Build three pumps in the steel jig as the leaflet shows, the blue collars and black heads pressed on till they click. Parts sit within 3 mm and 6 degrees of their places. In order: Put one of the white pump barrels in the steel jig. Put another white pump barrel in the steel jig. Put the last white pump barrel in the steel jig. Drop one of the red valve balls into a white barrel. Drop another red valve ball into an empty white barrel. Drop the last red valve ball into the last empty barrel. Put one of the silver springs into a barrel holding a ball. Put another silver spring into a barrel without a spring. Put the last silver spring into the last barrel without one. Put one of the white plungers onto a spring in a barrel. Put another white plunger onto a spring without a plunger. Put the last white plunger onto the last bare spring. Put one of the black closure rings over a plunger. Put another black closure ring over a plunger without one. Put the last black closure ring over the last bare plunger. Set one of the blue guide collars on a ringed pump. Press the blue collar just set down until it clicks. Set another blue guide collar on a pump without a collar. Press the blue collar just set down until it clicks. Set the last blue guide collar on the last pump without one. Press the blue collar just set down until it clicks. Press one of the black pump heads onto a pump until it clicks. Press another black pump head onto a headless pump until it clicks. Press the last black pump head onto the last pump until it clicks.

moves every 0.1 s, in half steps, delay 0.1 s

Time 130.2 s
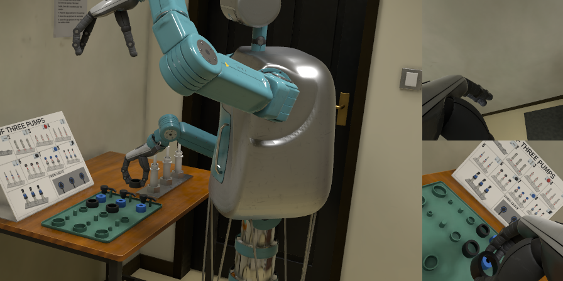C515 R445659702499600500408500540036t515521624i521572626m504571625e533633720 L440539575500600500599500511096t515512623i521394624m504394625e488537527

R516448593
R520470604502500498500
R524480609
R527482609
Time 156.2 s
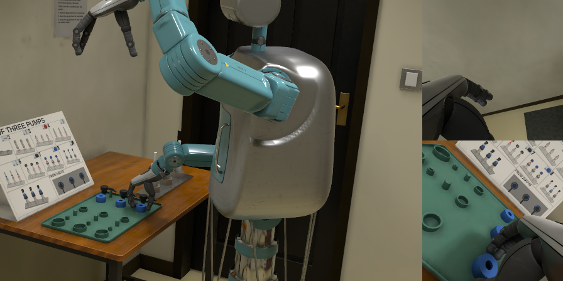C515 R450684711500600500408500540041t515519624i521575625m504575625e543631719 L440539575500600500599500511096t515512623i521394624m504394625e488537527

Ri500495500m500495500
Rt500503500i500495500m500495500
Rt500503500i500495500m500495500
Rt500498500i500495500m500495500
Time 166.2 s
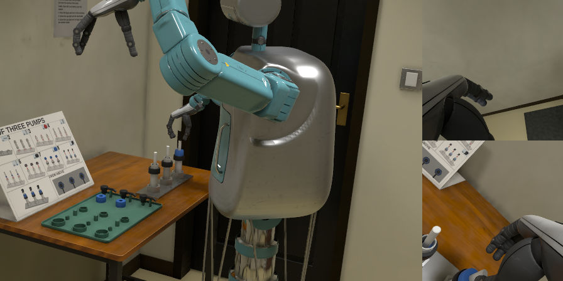C515 R475643800500600500408500540035t515523624i521574626m504573626e553609750 L441538575500600500599500511096t515512623i521394624m504394625e488537527

R452486411t500495500i500503500m500503500
R451502405t500496500
R449510404i500501500
R449514406
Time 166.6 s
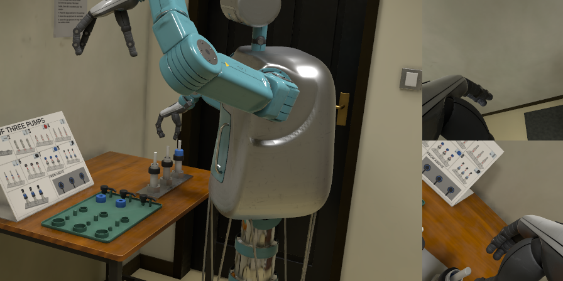C515 R465641781500600500408500540041t515519624i521575625m504575626e552612748 L441539575500600500599500511096t515512623i521394624m504394625e489537527

R449514406
R451514407
R451514407
R449514406
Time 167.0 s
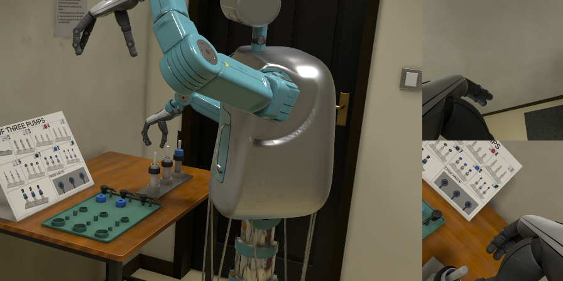C515 R454644761500600500408500540041t515519624i521575625m504575626e546617745 L440539575500600500599500511096t515512623i521394624m504394625e488537527

R449514406
R451516407
R451520407
R452530411
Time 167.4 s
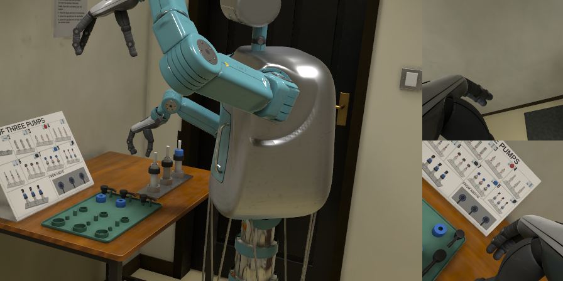C515 R444646743500600500408500540041t515519624i521575625m504575626e535623740 L440539575500600500599500511096t515512623i521394624m504394625e489537527

R455544416
R463562428
R470580443
R479590461
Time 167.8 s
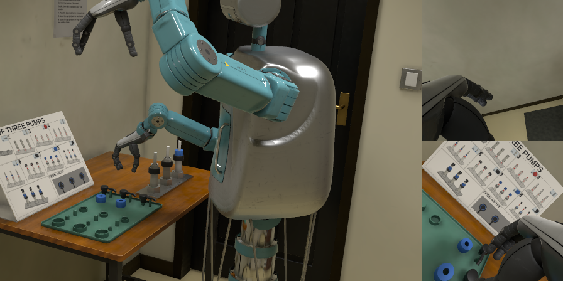C515 R434658724500600500408500540041t515519624i521575625m504575626e525629731 L440539575500600500599500511096t515512623i521394624m504394625e489537527

R488592477
R496580489
R500558498
R500534500
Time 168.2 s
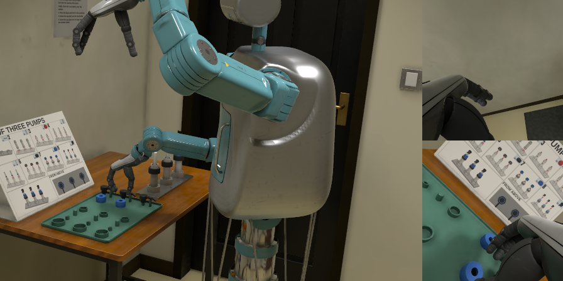C515 R432676719500600500408500540041t515519624i521575625m504575626e526632724 L440539575500600500599500511096t515512623i521394624m504394625e489537527

R500514500
hold
hold
R502512502
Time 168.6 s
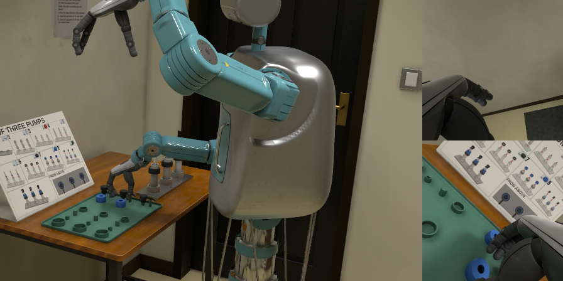C515 R432679719500600500408500539041t515519624i521575625m504575626e526632723 L440539575500600500599500511096t515512623i521394624m504394625e489537527

R502522500
R502524500
R500520500
R500514500
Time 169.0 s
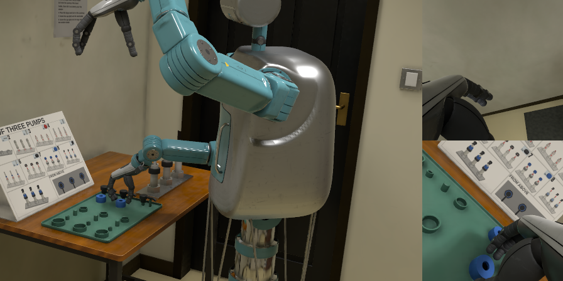C515 R432683719500600500408500540041t515519624i521575625m504575626e526632723 L440539575500600500599500511096t515512623i521394624m504394625e489537527

hold
hold
Rt500504500i500498500m500497500
Rt500506500i500495500m500494500
hold
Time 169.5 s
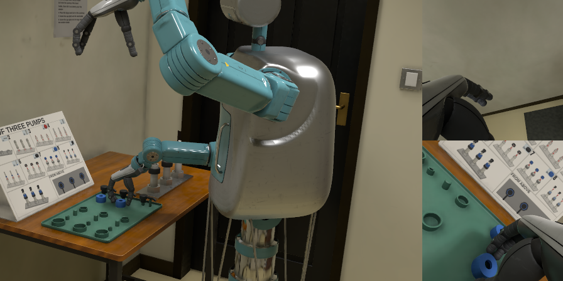C515 R432684719500600500408500540040t515519624i521574625m504574626e526632722 L440539575500600500599500511096t515512623i521394624m504394625e489537527

Rt500505500i500496500m500494500
Rt500501500i500498500m500494500
Ri500499500m500499500
Rt500506499i500497500m500499499
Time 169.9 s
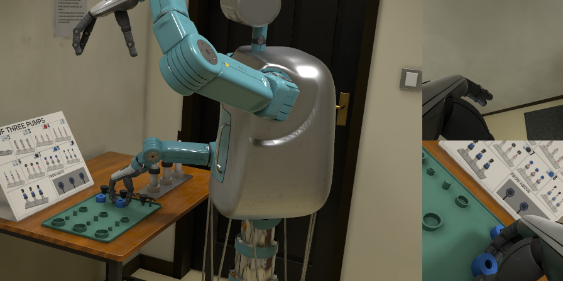C515 R432684719500600500408500540030t515524625i521570625m504568626e526632722 L440539575500600500599500511096t515512623i521394624m504394625e489537527

Rt501512497i500494498m500498498
R500498500t501515496i500492498m500496498
R500482500t501513497
R502462500i499491498m500495498
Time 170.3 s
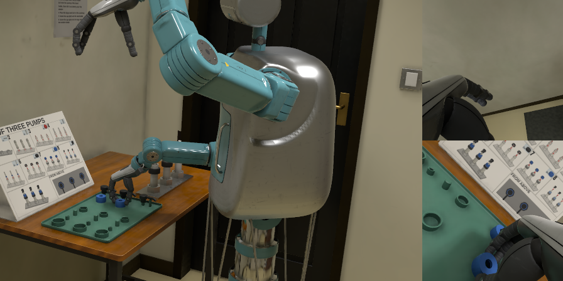C515 R432684719500600500408500540028t515525624i521569625m504568625e526632722 L440539575500600500599500511096t515512623i521394624m504394625e489537527

R503436507
R508416514m500495499
R515406525
R523406539
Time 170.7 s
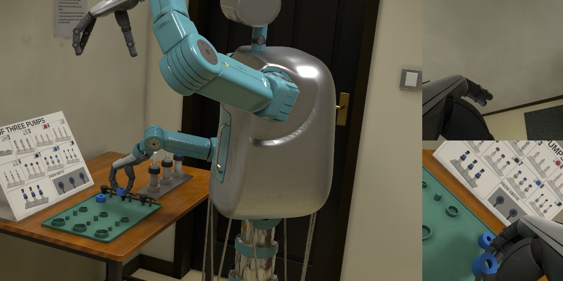C515 R432673720500600500408500540028t515526624i521569625m504567625e527631725 L440539575500600500599500511096t515512623i521394624m504394625e489537527

R530414555
R538426568
R543442580
R549452585
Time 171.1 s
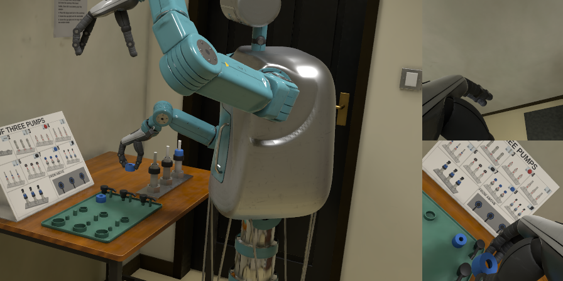C515 R439653732500600500408500540028t515526624i521569625m504567625e530627734 L440539575500600500599500511096t515512623i521394624m504394625e489537527

R550458587
R550462589
R549464591
R549464591
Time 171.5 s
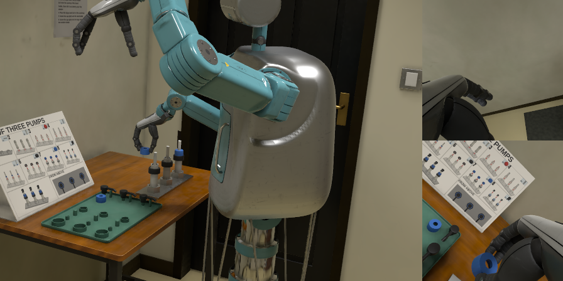C515 R448644748500600500408500539028t515526624i521569625m503567625e540620743 L441539575500600500599500511096t515512623i521394624m504394625e489537527

R549468591
R550476589
R549498583
R541520573
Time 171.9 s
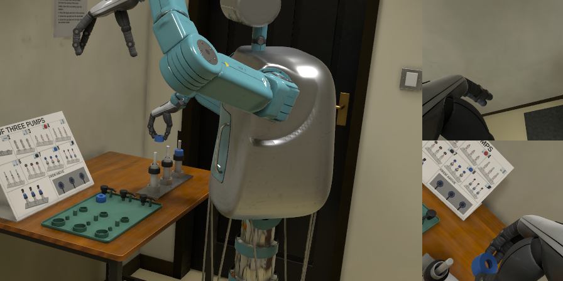C515 R460636770500600500408500539028t515526624i521569625m503567625e549614747 L440539575500600500599500511096t515512623i521394624m504394625e489537527

R526534546
R510534520t500513497
R503522505
R500508500
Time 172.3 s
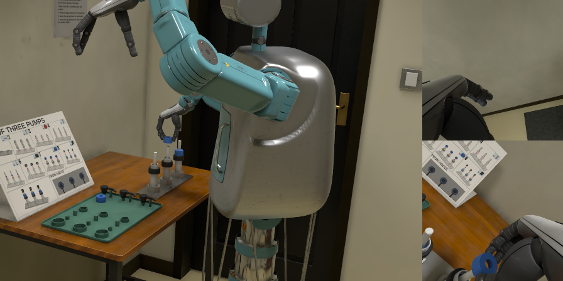C515 R466642780500600500408500540028t515526624i521569625m503567625e553613746 L441539575500600500599500511096t515512623i521394624m504394625e489537527

hold
hold
R500514500
R502528500
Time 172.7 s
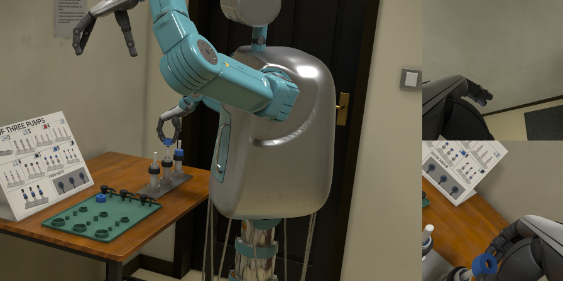C515 R466643780500600500408500540028t515526624i521569625m503567625e553613745 L441539575500600500599500511096t515512623i521394624m504394625e489537527

R502530500
R500528500
R500532500
R500536500
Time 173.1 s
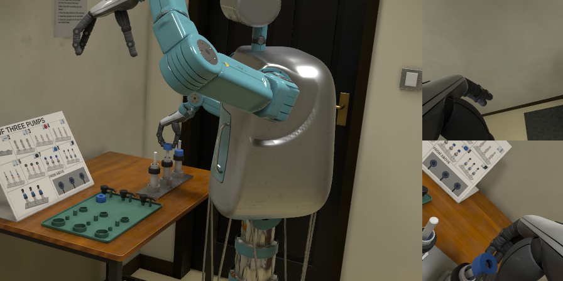C515 R467648780500600500408500540028t515526624i521569625m503567625e553615743 L441539575500600500599500511096t515512623i521394624m504394625e489537527

R500534500
R500530500
R500526500
R500522500
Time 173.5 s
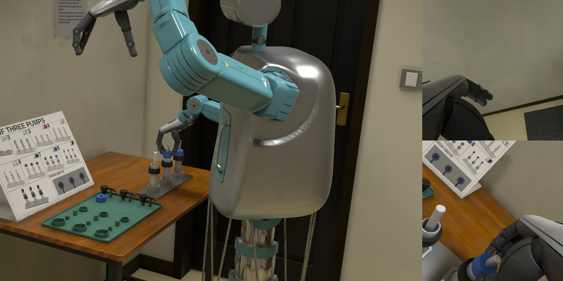C515 R467656780500600500408500540028t515526624i521569625m503567625e553616741 L440539575500600500599500511096t515512623i521394624m504394625e489537527

R500514500
hold
hold
hold
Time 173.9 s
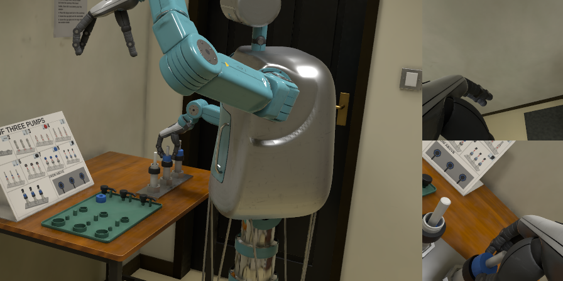C515 R467659780500600500408500540028t515526624i521569625m503567625e553617740 L440539575500600500599500511096t515512623i521394624m504394625e489537527

Rt500506499i500496499m501498499
Rt500501500i500499500m500499500
Rt500499500i500501500m500501500
Rt500499500i500502500m500502500
Rt500498500i500503500m500503500
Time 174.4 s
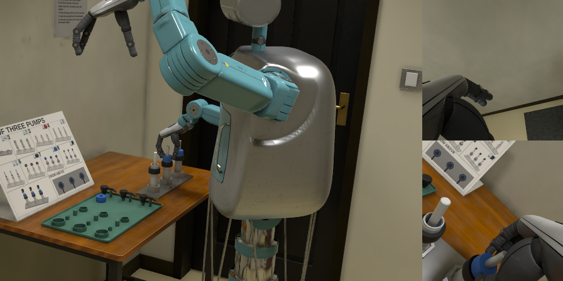C515 R467659780500600500408500540031t515524624i521570625m504568626e553617740 L440539575500600500599500511096t515512623i521394624m504394625e489537527

Rt500498500i500503500m500503500
Rt500496500i500503500m500503500
Ri500501500m500504500
hold
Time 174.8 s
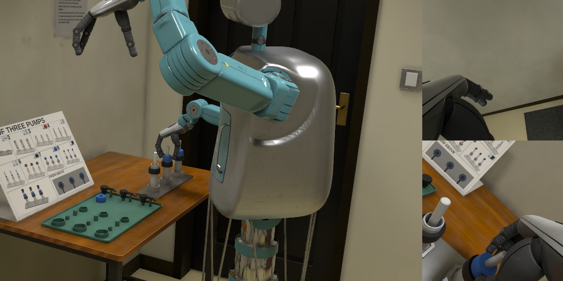C515 R467659780500600500408500540037t515521624i521574625m504572626e553617740 L440539575500600500599500511096t515512623i521394624m504394625e489537527

hold
R500496498
R500488498
R498482498
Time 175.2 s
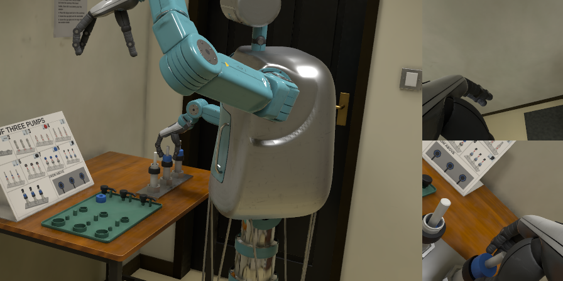C515 R467659780500600500408500540040t515519624i521574625m504575626e553617740 L440539575500600500599500511096t515512623i521394624m504394625e489537527

R498482498
R498486498i500501500
hold
hold
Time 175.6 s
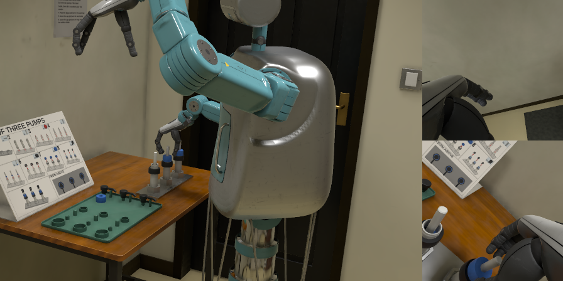C515 R466655780500600500408500540040t515519624i521574625m504575626e553616741 L440539575500600500599500511096t515512623i521394624m504394625e489537527

hold
Rt501506500i500495500m500494500
Rt501512500i500489500m500488500
Ri500489500
Rt500504499i500498499m501498499
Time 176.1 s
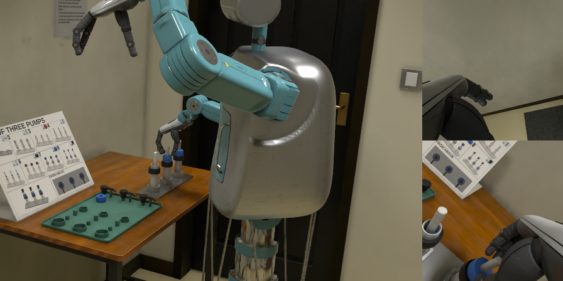C515 R466655780500600500408500540025t515527625i521567625m504567626e553616741 L440539575500600500599500511096t515512623i521394624m504394625e489537527

Rt499500500i500499500m500498500
Rt500500499i500499500m500498500
Rt500506498i500494499m500496499
Rt500501500i500499500m500499500
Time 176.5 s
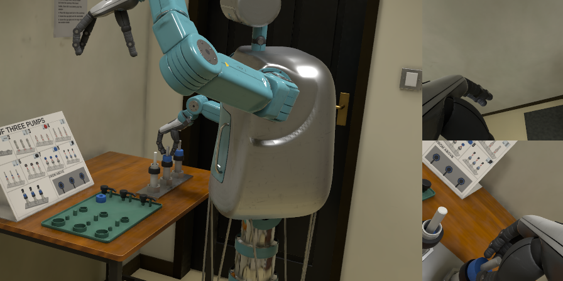C515 R466655780500600500408500540019t515530624i521564625m504563626e553616741 L440539575500600500599500511096t515512623i521394624m504394625e489537527

Ri500501500m500499500
Rt500503500i500498500m500498500
Rt500499501i500501501m501500500
Rt500504499i500497499m500499499
R500504500t500499500i500500501m500501500
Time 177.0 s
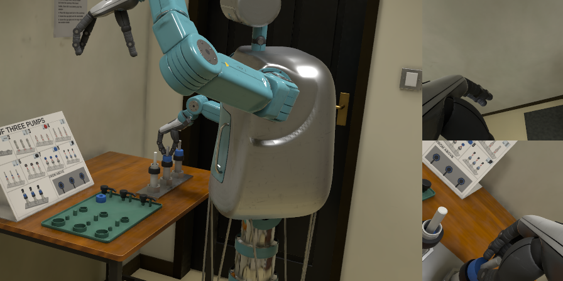C515 R466655780500600500408500540015t515532624i521563625m504561625e553616741 L440539575500600500599500511096t515512623i521394624m504394625e489537527

R500512500t500499500
R500518500t500498501i500501501
R502522500
R504524501
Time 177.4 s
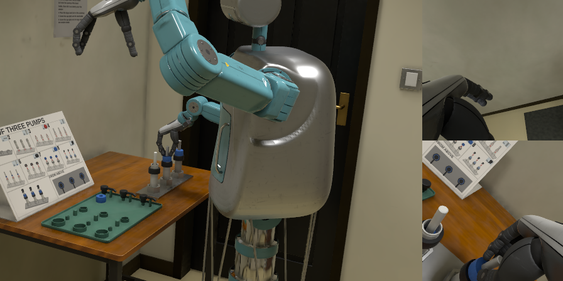C515 R466656780499600501408499540014t515532624i521561625m504561625e553617741 L441539574500600500599500511096t515512623i521394624m504394625e489537527

Ri500502500m500501501
R504522501
Ri501504500m500502501
Ri501504501
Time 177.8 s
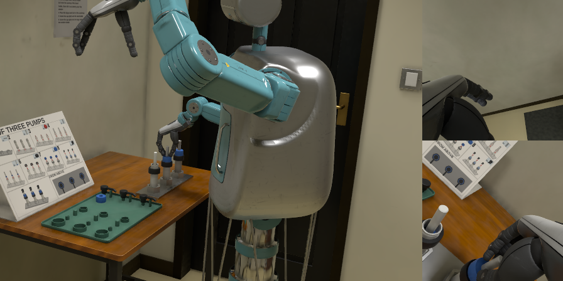C515 R466656780499600501408498539015t515531624i521560625m504561625e553617740 L441539574500600500599500511096t515512623i521394624m504394625e489537527

Rm500502501
R504518501t500495500i500508501m500507501
R504502501t500491500i500513501m500511501
R504480501t500489500i500514501m500512501
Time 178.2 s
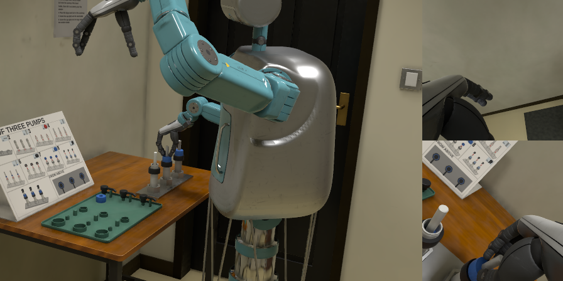C515 R466656780499600501408499540017t515531624i521563624m504564624e553617740 L441539574500600500599500511096t515512623i521394624m504394625e489537527

R500446500t500493500i500511501m500509501
R493422493t500497500i500502500m500503500
R470432468t500496500i500501500m500502500
R446458445i500499500
